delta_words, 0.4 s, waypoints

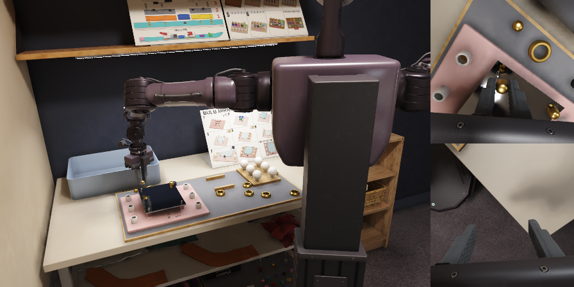R 483 537 1239, 0 100 0, 28 0 96, 69. L -320 586 1222, 0 100 0, 61 0 79, 17. Base. Camera 1459, -1 34 94, 100 4 0

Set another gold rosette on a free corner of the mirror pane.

R away 1 L left 6 up 1 near 4 tipaway 0 close 17 B500500500
